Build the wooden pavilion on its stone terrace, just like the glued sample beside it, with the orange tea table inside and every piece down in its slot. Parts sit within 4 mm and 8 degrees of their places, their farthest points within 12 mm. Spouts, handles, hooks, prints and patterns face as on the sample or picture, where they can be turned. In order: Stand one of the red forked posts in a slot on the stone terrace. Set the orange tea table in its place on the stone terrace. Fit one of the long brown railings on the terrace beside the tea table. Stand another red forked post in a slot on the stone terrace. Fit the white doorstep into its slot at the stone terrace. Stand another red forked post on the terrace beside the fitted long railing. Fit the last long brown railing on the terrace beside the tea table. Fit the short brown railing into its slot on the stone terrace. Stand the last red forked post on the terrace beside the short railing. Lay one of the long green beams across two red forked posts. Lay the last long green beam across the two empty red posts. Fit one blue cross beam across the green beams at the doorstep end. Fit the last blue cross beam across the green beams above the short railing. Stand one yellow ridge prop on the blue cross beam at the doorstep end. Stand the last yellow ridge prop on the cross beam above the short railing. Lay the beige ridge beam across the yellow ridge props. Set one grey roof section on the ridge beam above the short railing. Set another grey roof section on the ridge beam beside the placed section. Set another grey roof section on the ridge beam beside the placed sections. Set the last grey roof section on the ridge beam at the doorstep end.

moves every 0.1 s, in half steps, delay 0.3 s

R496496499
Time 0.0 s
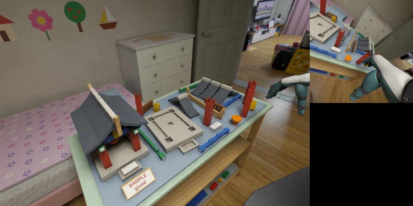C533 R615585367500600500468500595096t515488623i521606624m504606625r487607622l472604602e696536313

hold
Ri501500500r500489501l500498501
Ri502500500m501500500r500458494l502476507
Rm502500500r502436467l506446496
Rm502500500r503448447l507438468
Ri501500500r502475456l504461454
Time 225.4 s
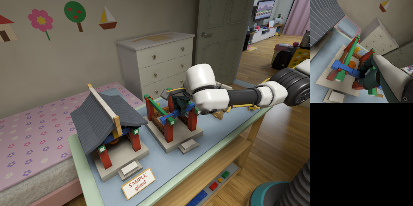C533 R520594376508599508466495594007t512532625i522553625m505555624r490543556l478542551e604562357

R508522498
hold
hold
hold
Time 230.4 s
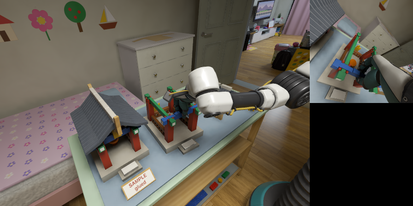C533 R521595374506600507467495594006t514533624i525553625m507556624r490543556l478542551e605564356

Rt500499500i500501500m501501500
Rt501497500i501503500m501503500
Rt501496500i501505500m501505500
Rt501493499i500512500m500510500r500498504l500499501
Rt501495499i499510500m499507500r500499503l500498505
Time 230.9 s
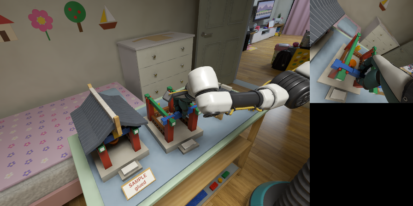C533 R521595374506600507467495594009t513532625i525554625m507557625r490543556l478542551e605564356

Rt501499499r500498507l500499504
R504492499t501501500i499502500r500500504l500499503
R504474499r500500504l500500502
R502456500r500500502
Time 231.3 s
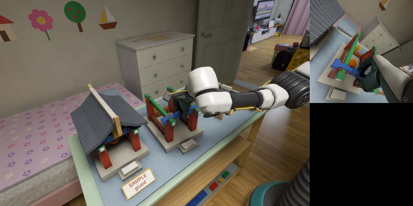C533 R521595374507600507467495594024t514526624i525564625m507566625r490542558l478540553e605564356

R502448500r500500502l501500502
R506454500500498502500t500498500i499502500m500503500r500500502
R518468506500492502500r500500502l500500502
R527480510501484504500r500499501l500500502
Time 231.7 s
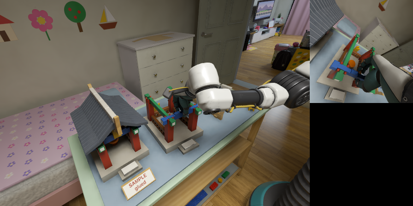C533 R521591374506600507467495594025t515527624i524566625m506566625r490541563l478540556e605563356

R539488517501476504500r500499501
R546488519501472506500
R553488522501470506500
R557486521501468506500
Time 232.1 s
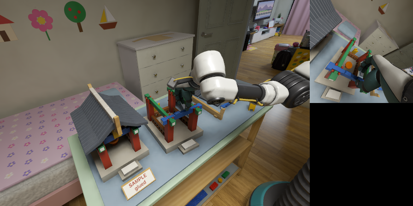C533 R524585375504600508462494592029t515525624i523568625m506569625r490541566l478540559e606566359

R556486519499472504500
R551484516499476502500
R543486514498484500500
R533490508498488499500
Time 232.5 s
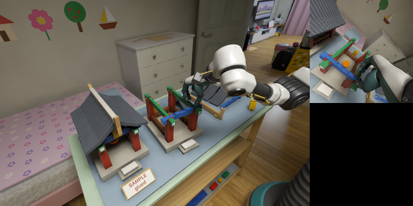C533 R534583380498600509444492582029t515525624i523568625m506569625r490540566l478540559e617576370

R519494503
R508496500500498500500
hold
R501496498
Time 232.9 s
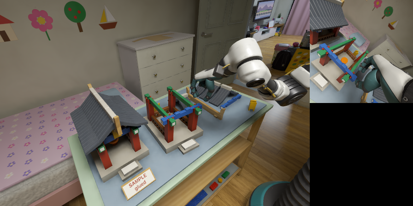C533 R542581383496600507434492574029t515525624i523568625m506569625r490540566l478540559e624580380

hold
hold
R502498500e503494503
Re509488504
Re514480505
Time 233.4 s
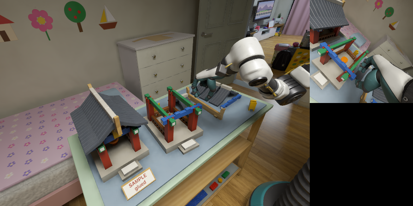C533 R543581383496600507433492574029t515525624i523568625m506569625r490540566l478540559e625580381

Re517476504
Re521472503
Re521468503
Re523466502
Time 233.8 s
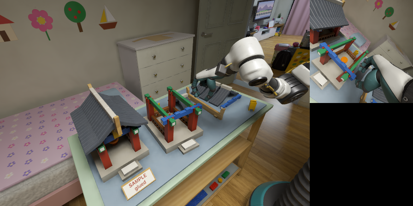C533 R543581383496600507433492574029t515525624i523568625m506569625r490540566l478540559e626578381

Re521464503
Re521464501
Re519466501
Re515468500
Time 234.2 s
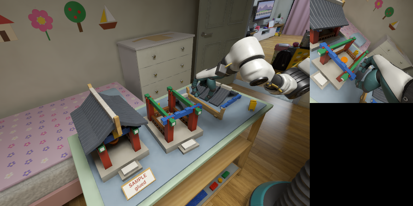C533 R543581383496600507433492574029t515525624i523568625m506569625r490540566l478540559e630572381

Re513474501
R504496499e509480502
Re505486503
R501496498
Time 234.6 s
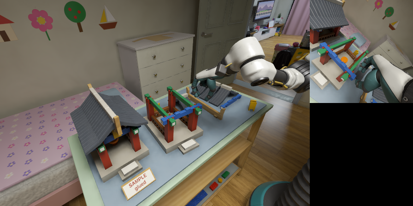C533 R543581383496600507433492574029t515525624i523568625m506569625r490540566l478540559e634565381

hold
hold
hold
hold
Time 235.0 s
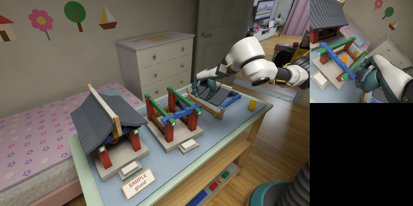C533 R543581383496600507433492574029t515525624i523568625m506569625r490540566l478540559e635562380

B501500499
B506497494
B515493485
B525487475
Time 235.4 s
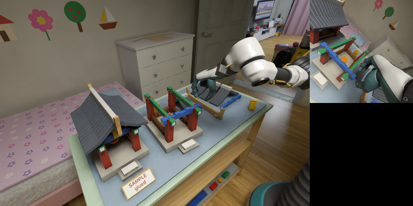C533 R543581383496600507433492574029t515525624i523568625m506569625r490540566l478540559e635562380

B534483466
B540480460
B543479457
B543478456
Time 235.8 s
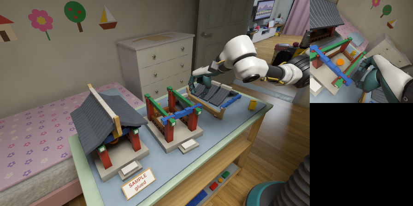C533 R539581391496600507437492577029t515525624i523568625m506569625r490540566l478540559e631562383

B541479458
B537481462
B530485470
B521490479
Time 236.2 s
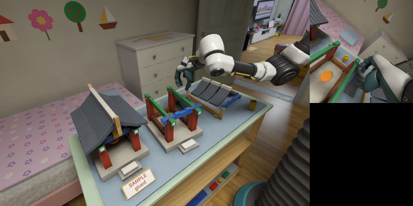C533 R527581411498600508447492584029t515525624i523568625m506569625r490540566l478540559e619562391

B510495490
hold
hold
hold
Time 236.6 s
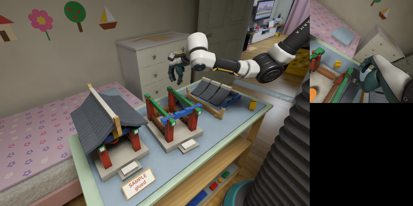C533 R521582424498600508454492588029t515525624i523568625m506569625r490540566l478540559e611562398

hold
hold
hold
hold
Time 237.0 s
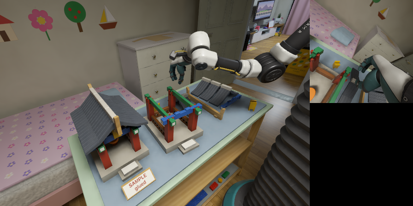C533 R523581424498600508454492588029t515525624i523568625m506569625r490540566l478540559e611562398

hold
hold
R527502499
R552512501500498500500
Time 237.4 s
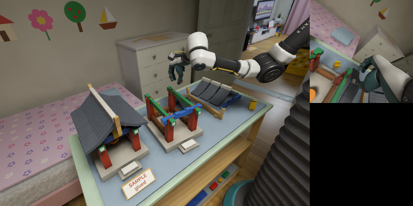C533 R522581424498600508454492588029t515525624i523568625m506569625r490540566l478540559e610562398

R579528503500496500500
R594536503500494502500
R604546503500494502500
R608548502500494502500
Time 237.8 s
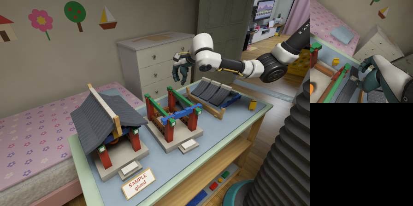C533 R528583424498600508453492588029t515525624i523568625m506569625r490540566l478540559e615563401

R608552502500494500500
R606554502498494500500
R604554503498494500500
R604556503500494500500
